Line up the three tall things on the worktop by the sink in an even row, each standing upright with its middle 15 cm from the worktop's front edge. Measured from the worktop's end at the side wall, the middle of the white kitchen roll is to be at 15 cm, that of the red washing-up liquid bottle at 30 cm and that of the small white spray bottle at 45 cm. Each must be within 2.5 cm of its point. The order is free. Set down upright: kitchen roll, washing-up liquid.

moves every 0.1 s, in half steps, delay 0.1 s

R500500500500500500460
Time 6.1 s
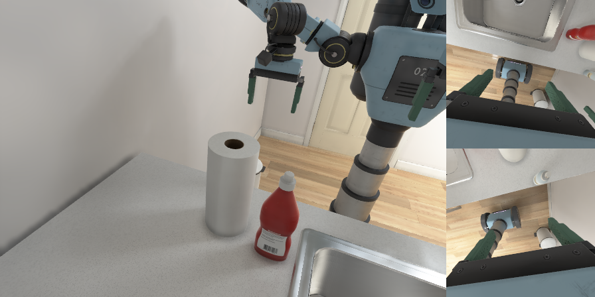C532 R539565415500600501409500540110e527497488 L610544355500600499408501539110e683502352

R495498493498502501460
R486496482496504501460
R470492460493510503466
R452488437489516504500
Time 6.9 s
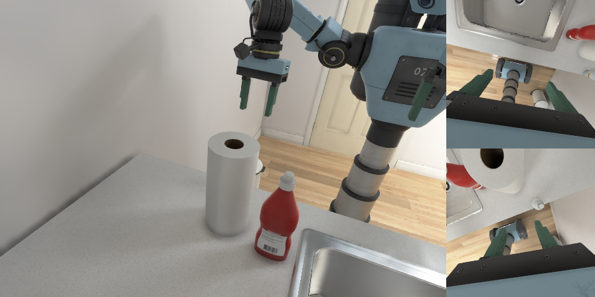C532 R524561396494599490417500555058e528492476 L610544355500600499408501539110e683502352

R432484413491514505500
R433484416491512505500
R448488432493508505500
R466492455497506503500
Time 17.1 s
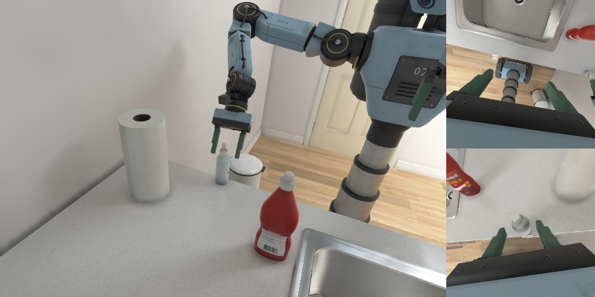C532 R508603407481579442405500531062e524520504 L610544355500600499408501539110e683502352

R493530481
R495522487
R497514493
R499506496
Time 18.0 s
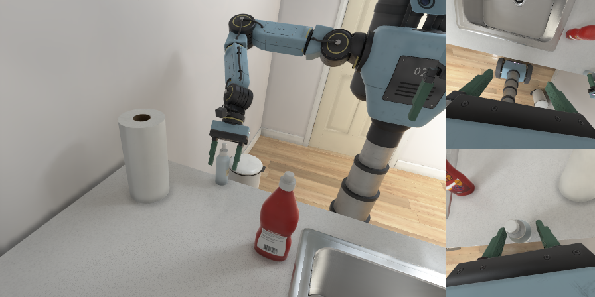C532 R507609403481579442405500531058e522529500 L610544355500600499408501539110e683502352

hold
hold
hold
R501494497500500500496
R502486495
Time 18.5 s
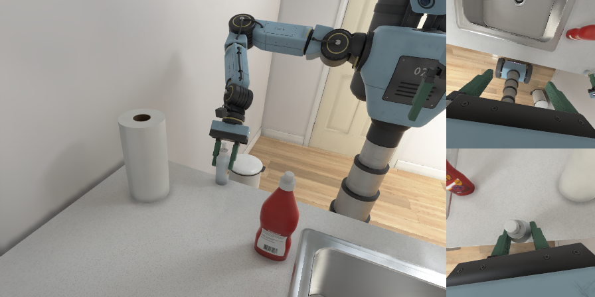C532 R507609403481579442405500531039e522529500 L610544355500600499408501539110e683502352

R503476492
R503472492
R502476493
R502482495
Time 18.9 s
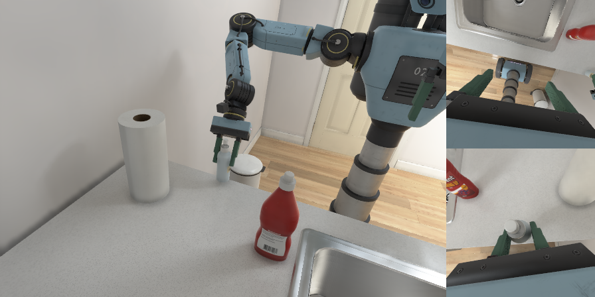C532 R508605402481579442405500531039e522528500 L610544355500600499408501539110e683502352

hold
hold
hold
R504500488
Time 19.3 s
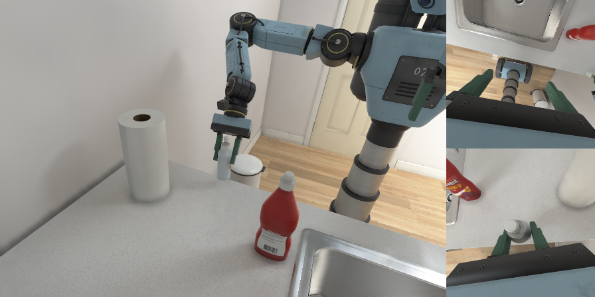C532 R508603401481579442405500531039e522527500 L610544355500600499408501539110e683502352

R511500472
R522500446
R530500422
R537500406
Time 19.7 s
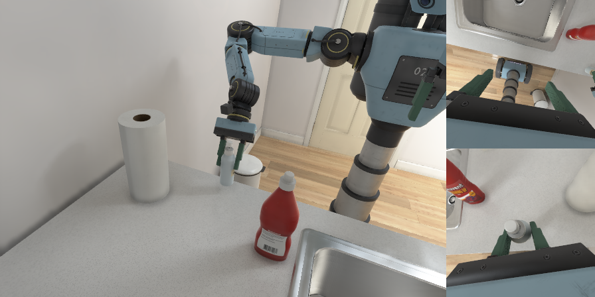C532 R511603393481579442405500531039e521534497 L610544355500600499408501539110e683502352

R541500401
R545500399498500501500
R542502404
R536508422
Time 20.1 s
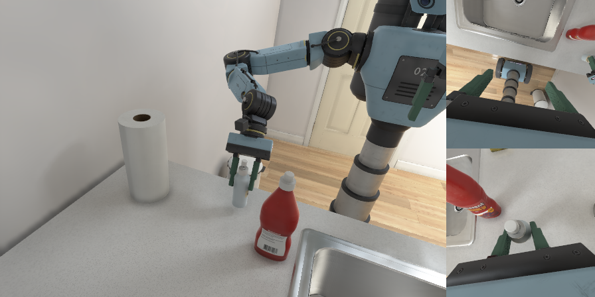C532 R520604372482579442405500531039e520554480 L610544355500600499408501539110e683502352

R527514442
R517520466e509520467
R507524484
R502520495
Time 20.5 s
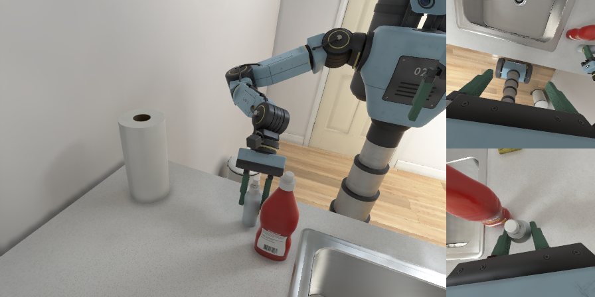C532 R525608360481579442405500531039e522564467 L610544355500600499408501539110e683502352

R501512497
R502504499
hold
hold
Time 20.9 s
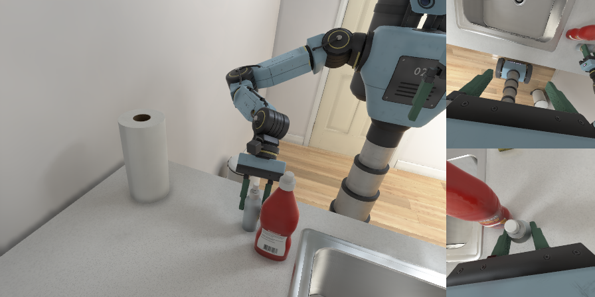C532 R525610360481579441405500531039e523565466 L610544355500600499408501539110e683502352

hold
R500502500
R500504500
R500506500
R500508500
hold
hold
R500500500
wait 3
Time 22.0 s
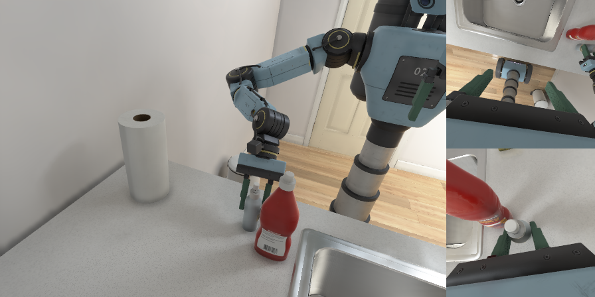C532 R525610360481579442405500531039e523565466 L610544355500600499408501539110e683502352

R499500498500500500525
hold
R500500500
hold
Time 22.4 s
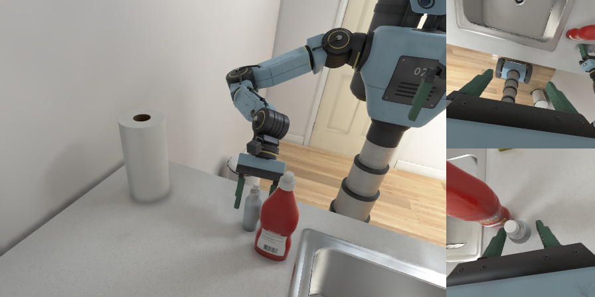C532 R525610360481579442405500531064e523565466 L610544355500600499408501539110e683502352

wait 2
R501498502
R502490506500500500497
R504468509
R504444509498500501496
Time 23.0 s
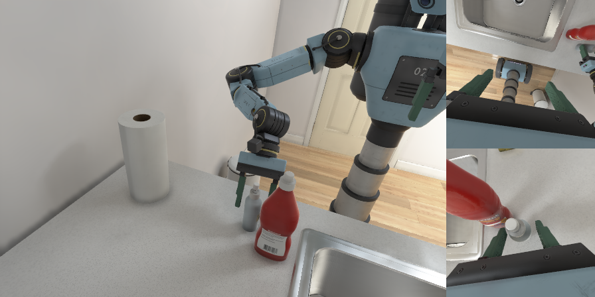C532 R525608361481579442405500531061e523565466 L610544355500600499408501539110e683502352

R507422506
R510408503
R517400494
R527400485500498500500
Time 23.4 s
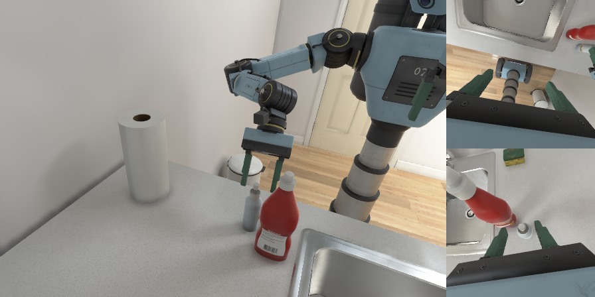C532 R527591362481578441405500531057e521559467 L610544355500600499408501539110e683502352

R538402477498498501500
R543408473498498501497
R541420473
R534436478
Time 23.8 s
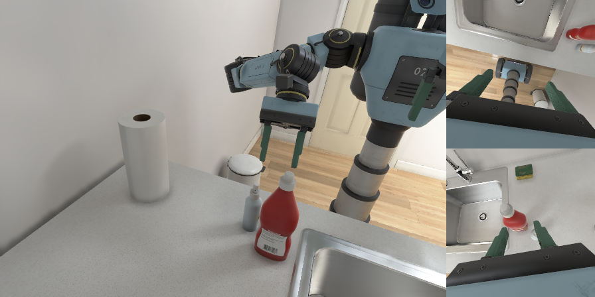C532 R535570357482578440404500529054e521556456 L610544355500600499408501539110e683502352

R524456484
R513474491
R505488496
R501496497
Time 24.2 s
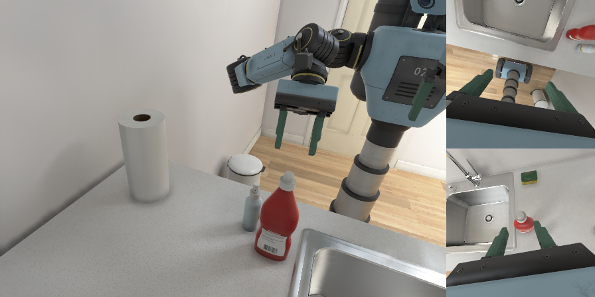C532 R539562353482578440404500529054e522553448 L610544355500600499408501539110e683502352

hold
hold
R499508496
R497514493
R495524487
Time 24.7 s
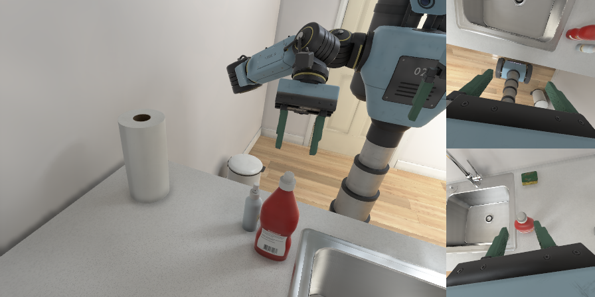C532 R539562353482578440404500529054e522553447 L610544355500600499408501539110e683502352

R492532479e502508499
R492540473
R490542469
R493540471
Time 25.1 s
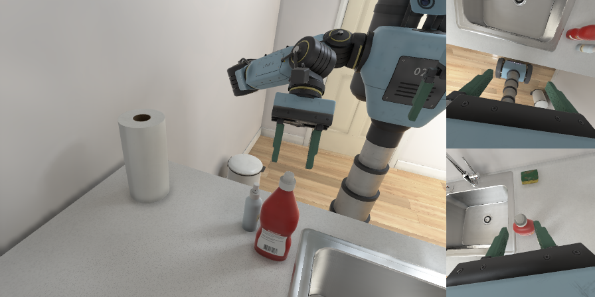C532 R538569349482578440404500529054e523555446 L610544355500600499408501539110e683502352

R492532475
R495520482498500501500
R498512490
R499506496
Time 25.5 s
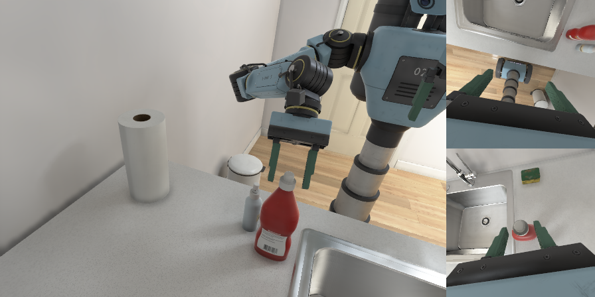C532 R536576344482578440404500529054e525558444 L610544355500600499408501539110e683502352

hold
hold
R500500500500500500472
hold
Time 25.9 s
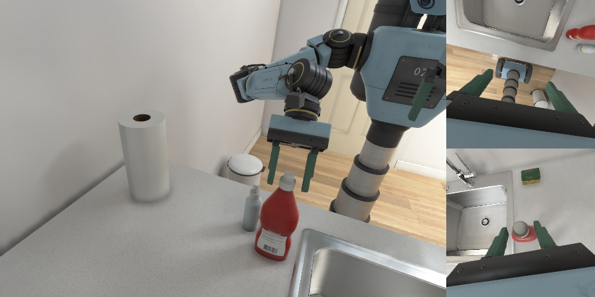C532 R536576343482577439404500529054e525558444 L610544355500600499408501539110e683502352

hold
hold
hold
hold
R500500500500500500493
R500500500500500500504
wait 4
R499494498
R497488497
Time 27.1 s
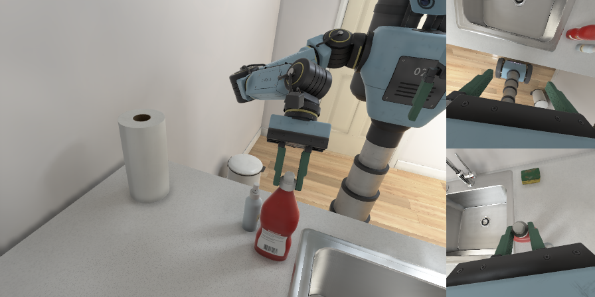C532 R536576343482577439404500529030e525558444 L610544355500600499408501539110e683502352

R494476496
R494468496
R495468498
R497476499
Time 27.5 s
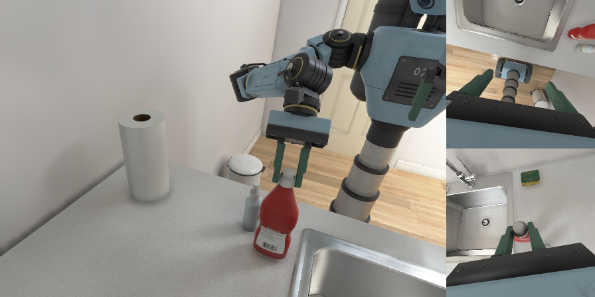C532 R535573342482578440404500529030e525557442 L610544355500600499408501539110e683502352

hold
R500492500
hold
hold
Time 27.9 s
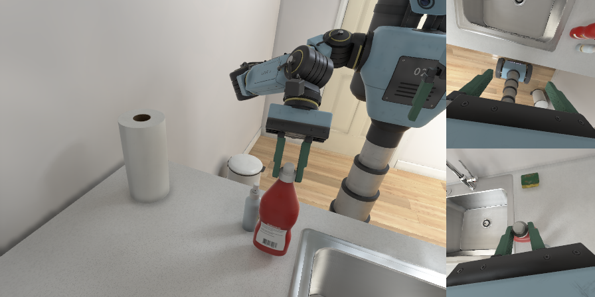C532 R534571342482578440404500529030e525556442 L610544355500600499408501539110e683502352

R492498497
R480498493
R459496494
R441496502
